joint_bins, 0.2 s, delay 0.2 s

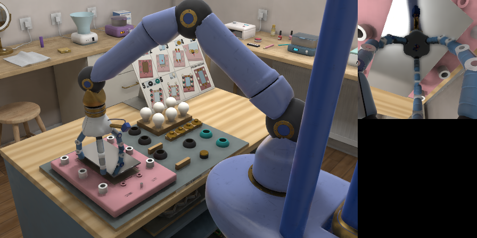R joints -15 46 17 87 -14 52 -53, 505 236 75, -2 0 -100, 0 100 0, 123, tips 0 -78 146, 58 34 148, -54 32 148. Torso joints 572. Base. Camera -315 753 696, 61 -64 -46, -72 -69 1

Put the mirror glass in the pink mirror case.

128 128 128 128 128 128 128 193 128 128 128 128 128 128 128 128 128 128 128 128 128
